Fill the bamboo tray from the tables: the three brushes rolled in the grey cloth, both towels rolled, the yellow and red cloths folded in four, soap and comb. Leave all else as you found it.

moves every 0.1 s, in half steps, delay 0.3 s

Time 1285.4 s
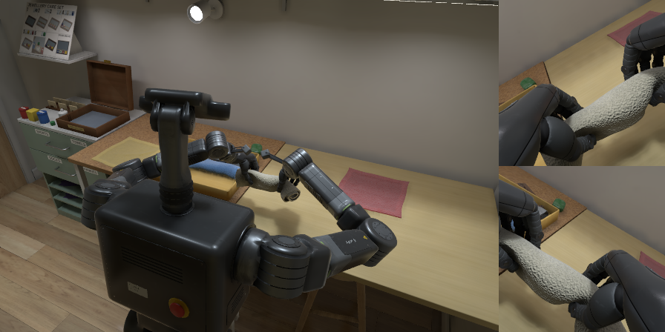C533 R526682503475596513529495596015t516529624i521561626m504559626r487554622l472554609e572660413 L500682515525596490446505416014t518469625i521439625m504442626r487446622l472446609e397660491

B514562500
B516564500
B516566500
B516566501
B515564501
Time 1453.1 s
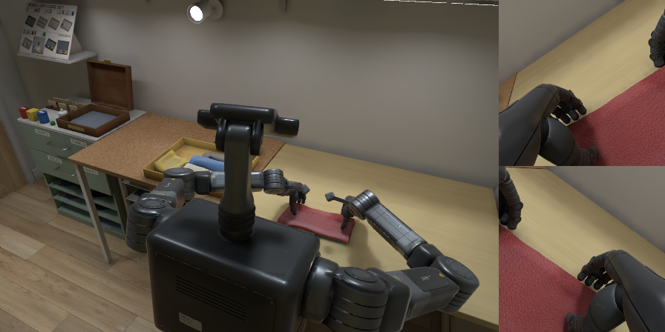C533 R583707484489598518530486594051t515514624i521580625m504580625r488581621l473582609e611663378 L545707503521598505450515414050t515486624i521420625m504421625r488420621l473419609e443658472

R499492502515500494500e500508492 L502492501516500492500
R499494502515500494500e500510492 L501494502514500492500
L500494500509500496500
hold
hold
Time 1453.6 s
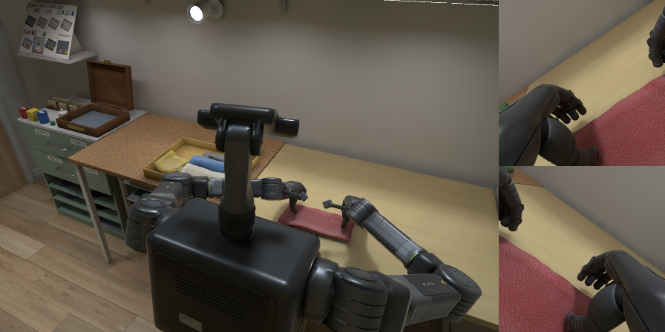C533 R584705486496594533529469591051t515514624i521580625m504580625r488581621l473582609e611667374 L546705505528594519452531418050t515486624i521420625m504421625r488420621l473419609e441662470

hold
R496492491494500502500 L494492493495500503500
R492484484487500505500 L492486486487500505500
R491478480481500507500 L489480482481500507500e501470510
R491480480481500507500 L489482480479500507500
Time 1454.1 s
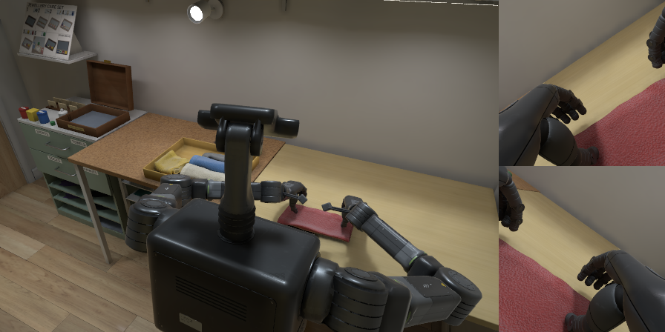C533 R583705486496594535529468590051t515514624i521580625m504580625r488581621l473582609e611667374 L546705505528594521452532418050t515486624i521420625m504421625r488420621l473419609e441662470

R489482480481500507500 L489480480482500509500
R489484480482500509500 L490482478482500509500
R489482482482500509500 L491480480482500509500
R489480482481500507500 L489482480481500507500
R489480480481500507500 L489480482481500507500
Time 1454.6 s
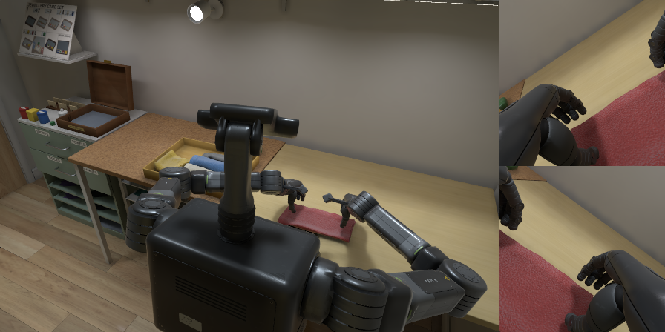C533 R581701480490597520530484594051t515514624i521580625m504580625r488581621l473582609e613661376 L543701500522597506451516415050t515486624i521420625m504421625r488420621l473419609e440656472

R489482482481500507500 L489482482481500507500
R493488487487500505500 L493488487
L498494492
hold
R499496498
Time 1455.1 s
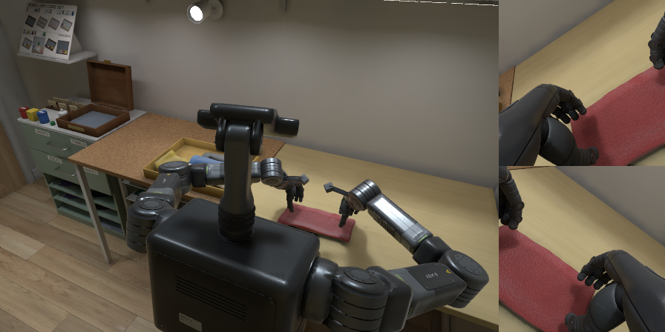C533 R578697476484598505531500595051t515514624i521580625m504580625r488581621l473582609e613657378 L540697495516598491450500413050t515486624i521420625m504421625r488420621l473419609e441653474

hold
R499498498500492500500t500506500i500494500m500494500r500495501l500494500 L499498498499498502500t500495500i500505500m500505500r500505500l500504500
R501498498498480499500t500511500i500490500m500489500r500489501 L499500498497494503500i500510500m500510500r500510500l500510500
R503500497495468497500t501511499i500495499m500497499r500494500 L501500498497492503500t500495500i500507500m500505500r500505500
R503500497495464495500t501500500i500499500m500499500r500499500l500498500 L501500498494490502500t500496500i500504500m500505500r500505500l500503500
R503500497495464495500t500502500i500497500m500497500r500497500l500495500 L501500496494488502500t500496500i500503500r500503500l500501500
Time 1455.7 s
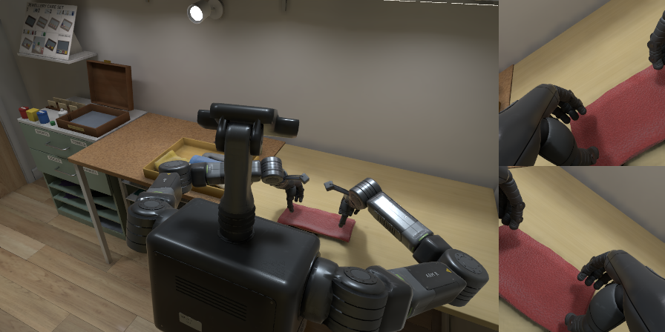C533 R578697476483598504528501596046t515516624i521577625m504577625r488578622l473579609e613656378 L541697495515598491451499413046t515484624i521423625m504423625r488422621l473421609e442652474

R503500495495464495500t500509499i500494500m500496500r500497500 L499500496495488503500t500496500
R501500496495464497500t502526493i499485497m500492498 L499500496497490503500i500501500
R501500496495464497500t500500501i500499500m500499500e499488511 L501498498497490503500t501489497i499505499m500503499
R503500497495464497500 L501500498495490503500t500497499i500501500m500501500
R503500497495464495500 L501500496495490503500t500491498i500504499m500502499e515492502
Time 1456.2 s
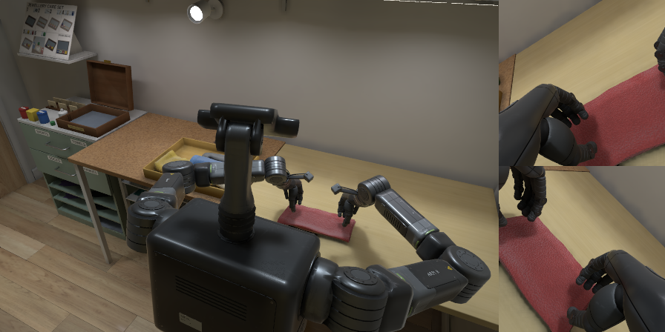C533 R580698475486599496501505600031t515524624i521570625m504571625r488571622l473573609e614655379 L541698494514598488458495409033t515478624i521430625m504430625r488430621l473427610e444653474

R501500496495464495500 L501500496494490502500t499504502i500497501m500499501
R501498496495464495500 L501500496494490502500i500498501
R503500495495464497500 L499500498495488503500
R501500496495462497500 L499500496497488503500
R501502498495464497500 L501500496497492503500t500501500
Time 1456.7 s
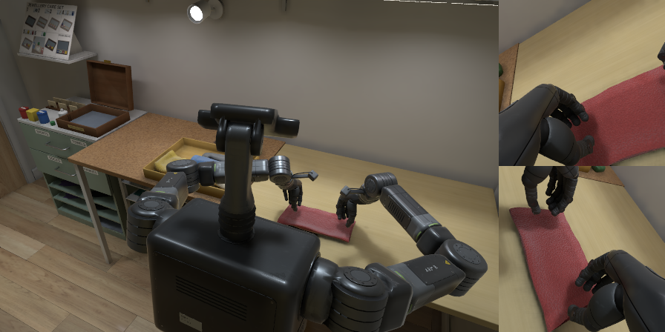C533 R580699474492599488471509595029t515525625i521569625m504569625r488570622l473572609e613652382 L541698493512598485466490406022t515470623i521434625m504432624r488430621l473428610e447652474

R502506499497466497500 L501506496
R501510502499468498500 L501510498
R501512502500468500500 L501514498
R501512502500468500500 L501512498
R502512501500470500500 L501512498
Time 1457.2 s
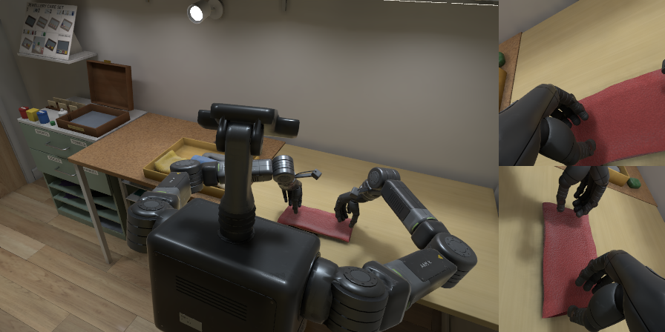C533 R582700473500598482441514580030t515524625i521569625m504569625r488570622l473572609e609653388 L542700493511598482474486405030t515475625i521431626m504431626r488430621l473428610e450652473

R500512500500468500500 L501512498
R501510502500468500500 L501512498
R501510502500474500500 L501512498
R500510500 L499510498
R499512498 L499510498
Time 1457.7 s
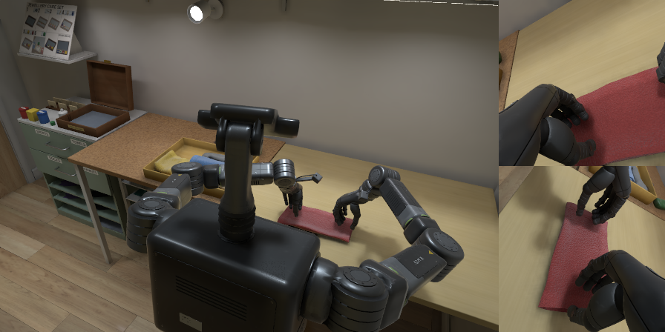C533 R582704474504598483422514561030t515524625i521569625m504569625r488570622l473572609e605654394 L543703493511598482474486405030t515476625i521431626m504431626r488430621l473428610e451654473

R499512498 L499510498
R499512498 L499512498
R498512499 L499512498
R495508497502504499500 L498508501500502500500
R492504492502510499500e510500489 L499504504500508500500
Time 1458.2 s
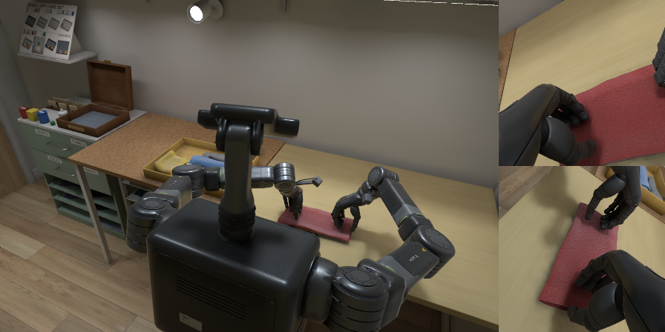C533 R583706475505598483417514554030t515524625i521569625m504569625r488570622l473572609e603655395 L543706492511598482474486405030t515476625i521431626m504431626r488430621l473428610e451656472

R491502488500514500500 L498502509500514500500
R488500487498516501500 L499500513499518498500
R488502485498518501500m500501501 L499500513500518500500i500499500r499498501
R488500485499518498500i500501501 L499500513500518500500m500497501
R488500485499518498500 L499500513500516500500
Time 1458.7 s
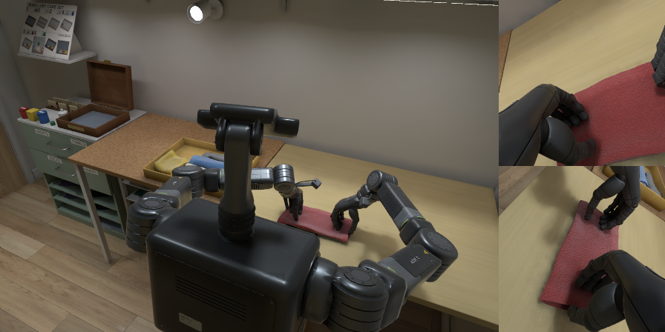C533 R582708474505599484420513559029t515524625i521568625m504569625r488570622l473572609e604655393 L543708493510598482469486406029t515476625i521431626m504432625r488431621l473428610e451656472

R486500487500516500500i500502501 L499500513499516498500
R486502487500518500500i500502500 L499500513500516500500
R484502488500518500500 L499500513500518500500m500497501r500498500
R484502488498518501500 L501500512500518500500r500497500
R484500488498516501500 L501500510500518500500
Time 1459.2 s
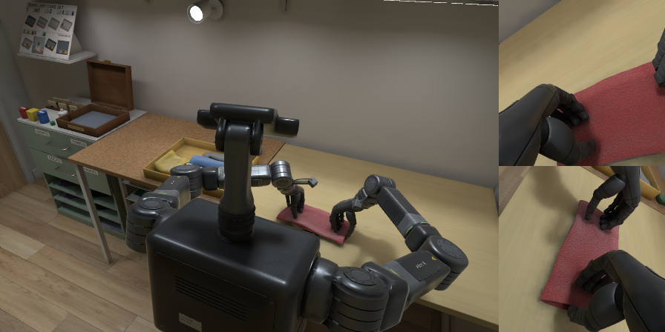C533 R579708471503599483429514569030t515524625i521569626m504569625r488570622l473572609e608656388 L543708496508598481456486411029t515476625i521431626m504432625r487431622l473428610e449656472

R485500489498516501500i500501500m500502501 L501500510500516500500m500497501e501492504
R485502489500518500500 L503500510500516500500
R483502490500518500500 L503500512500516500500
R483500490500518500500 L503500510499518498500
R483500490498516501500 L503502510499518498500
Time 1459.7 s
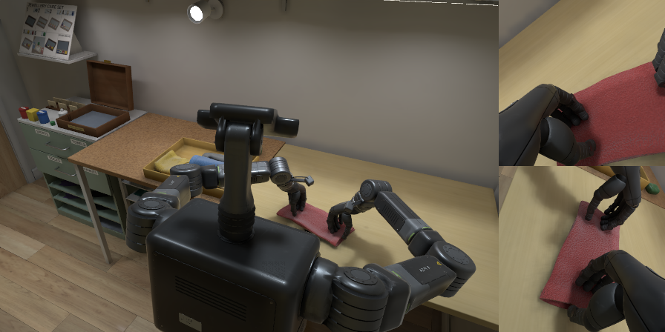C533 R575708469500599483440514579030t515524625i521570626m504569625r488570622l473572609e610657384 L544708499505598480443486419030t515476625i521431626m504431625r487430621l473428610e449655473

R485502489498516501500e506494492 L503502510500518500500r500499501
R487502491500514500500 L502500508500514500500
L499500504
hold
hold
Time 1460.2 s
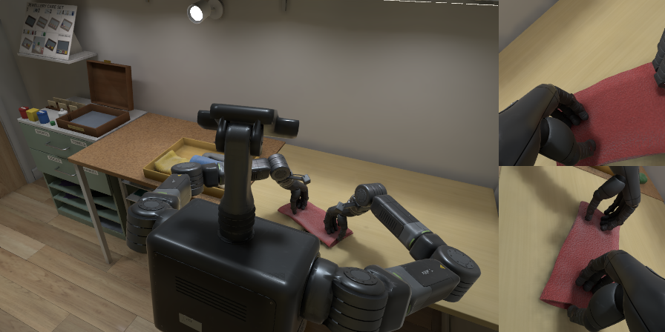C533 R571708467497599483452514587030t515524625i521570625m504569625r488570622l473572609e611657382 L545708501502598479432486428030t515476625i521431626m504431625r488430621l473428610e451654473

R492502494498506501500 L501502502500506500500
R485500491498512501500 L503502503500512500500
R481502489498518499500m501502501 L503500505500518500500
R481502489499518498500 L503500505498518501500m500497501
R482502488500518500500i501500500m501502500 L503502505498518501500
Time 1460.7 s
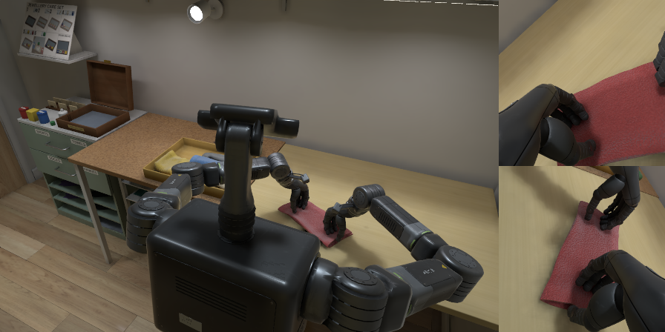C533 R570708466496599484456513589030t515524625i521570625m504569625r488570622l473572609e612657381 L545708502502598479429487431030t515475625i521431626m504431625r488430622l473428610e451654473

R482500488498518501500 L505502505500518500500
R481502490498518501500 L505500503500518500500
R481500490500516500500 L505500503500516500500
R481502490500516500500m500501501 L504502501500516500500
R481500490498516501500i499500500m499501501 L506502500500518500500
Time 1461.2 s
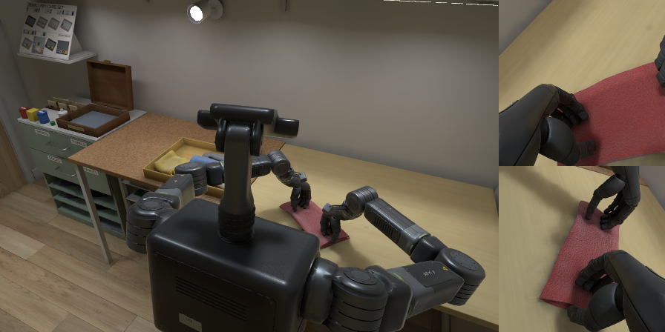C533 R566708464494599484470513594030t515524625i522570625m505570625r488570622l473572609e612657380 L546708504498598479419486442030t515475625i521431626m504431625r488430622l473428610e454654473

R479500491498518501500r500499500 L506502500498518501500r499498500
R479500491500518500500 L506500500498518501500
R481502490500516500500 L504502499500516500500
R483502492498514501500 L503502497500514500500
R483502492498512501500 L503502497500512500500
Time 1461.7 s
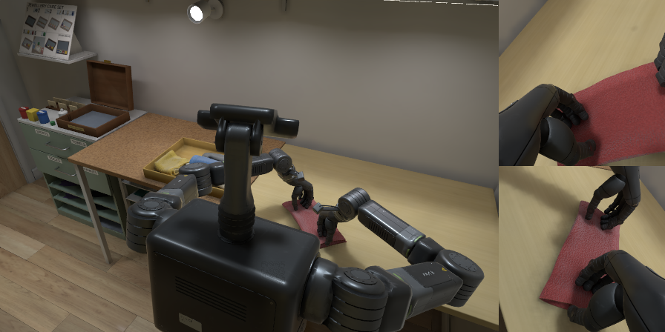C533 R562708463492599485484514598030t515524625i521569625m504570625r488570622l473572609e612658380 L548708505495598480412486454030t515475625i521431626m504430625r488430622l473428610e457654472

R483502492500512500500m500500501 L503500497500512500500
R483502492500512500500 L503500497500514500500r500499500
R483500492498514501500r500501500 L505500497498514501500
R483500492498514501500m500501500 L505502497498514501500
R483502492498512501500 L505502495500514500500
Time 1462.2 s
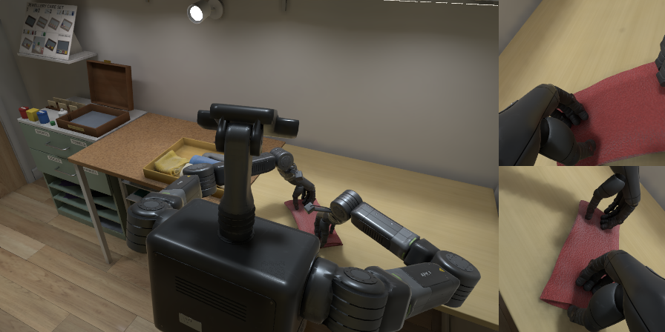C533 R558708461490599487496513599030t515524625i521569625m504570626r488569622l473572609e611660380 L549708505493598481407487466030t515475625i521431626m504430625r487430621l473428610e461654471

R483502492500512500500i501500500 L503500495500514500500
R483502492500514500500m501500500 L502500493500514500500i500500499r500499501
R482502492500514500500 L502500493498512501500
R482500492498512501500r500499500e492500510 L504500493500512500500
R482500492498512501500 L504500493500514500500r501499500
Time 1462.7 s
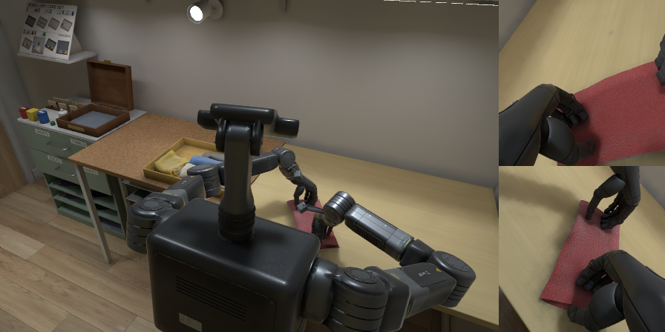C533 R554708460489599487506513599030t515524625i521569625m504570625r488570622l473572609e610661382 L550708505491598482404487476030t515475625i521431626m504430625r487430621l473428610e464654471

R483500492498512501500 L504502493500514500500i500500501m501498501
R483502492500514500500 L502502493498514501500
R484500494500514500500i499501500 L502500493501512502500
R482500492500514500500 L502500491501514502500m500498501
R482500492500512500500m499500500 L503500489500514500500r499499501
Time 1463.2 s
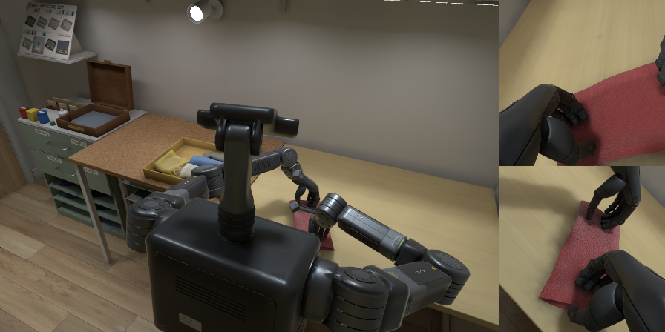C533 R550708459487598488517514598030t515524625i522569625m505569625r488569622l473572609e608662384 L552708503489598483402487486030t515475625i521431625m504430625r488430622l473428610e467654469

R482500492498512501500 L501500489498514501500
R484500494498512501500 L501500489498512501500m499498501
R482500492500512500500r500501500 L503500489500514500500m499499501
R483500492500514500500m500500501 L503502489500514500500
R482500492500514500500i500500501 L501502489500514500500
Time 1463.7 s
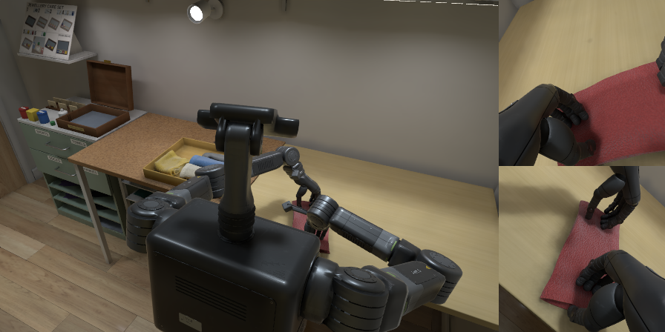C533 R547708458486599490528513595030t515524625i521570625m504570625r488569622l473572609e605664386 L552708502487598484401487497030t515475625i521431626m505430625r488430622l473428610e471653468

R482500492498512501500 L501500489498512501500r500498500
R482502492498512501500i501499500m501499500 L501500487499512502500
R482502492500512500500 L502500485501514502500
R481502490500514500500r500499500 L500502485500514500500
R481500490500514500500m500499500 L500502485500514500500
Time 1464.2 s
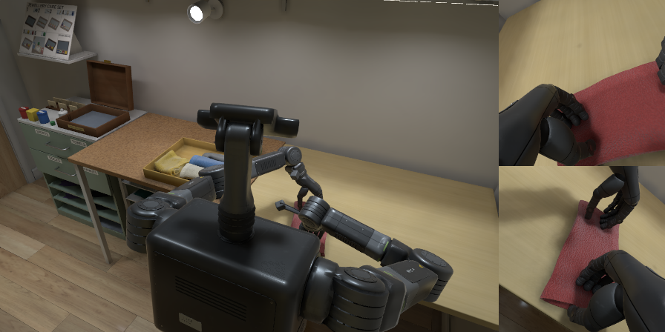C533 R543708457485599492538513592031t515524625i521570626m503570626r488570622l473572609e602666389 L553708500486598485401487508029t515475625i521431626m504431626r487431622l473428610e474653467

R481500490498512501500 L500502485500514500500m500497501
R482502492498512501500 L500500484500514500500
R482502492498512501500 L500500484498512501500m500497501
R481502490500512500500e487504514 L500500484499512502500m500497500
R484500488500508500500i499500500m500499500 L498500484e499496502
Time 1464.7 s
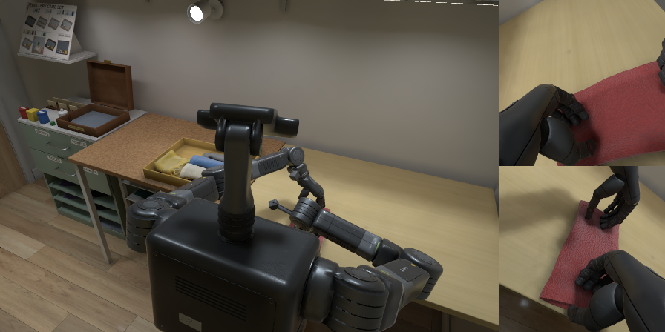C533 R538708455484599493548513586030t515524625i522569625m504570625r488570622l473572609e598669392 L554708497484598488403487520029t515475625i521431626m504431626r487430622l473428610e476653466

R488500485 L494502483500504500500e485500506
R489500482 L489500482m501498501e477506508
R491502480 L489502480
R491502480 L487502481
R491500482 L489500482r501500500
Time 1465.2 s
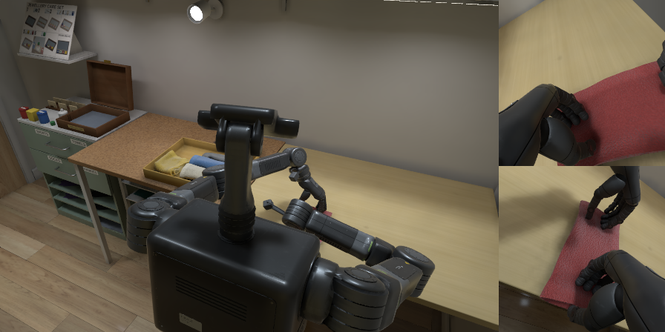C533 R535708454484599495554513583030t515524625i521569625m504570625r488570622l473572609e596670394 L554708494483598488404486526030t515475625i521431626m504430625r487429622l473428610e475652467

L491502488
Lr500501500
Lm499500501
hold
Ri501499500
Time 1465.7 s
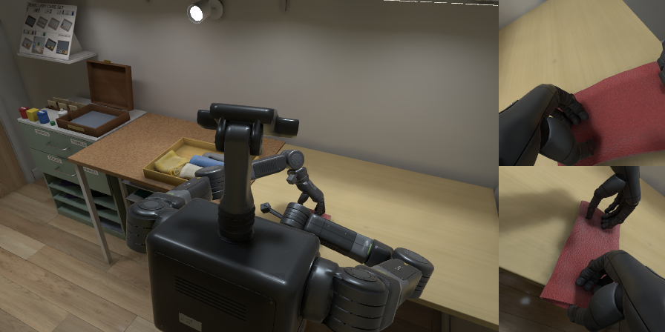C533 R533708450484599495554513583030t515524625i521569625m504569625r488570622l473572609e595671394 L552708491484598488404487526030t515475625i521431626m505430625r488429622l473428610e470654469

R498502494 L495502495
R495502489 L494502491m500499500
R495500489 L491502490m500499500
R496500491 Lm500499500
Rm499499500
Ri499500500
Lr499500500
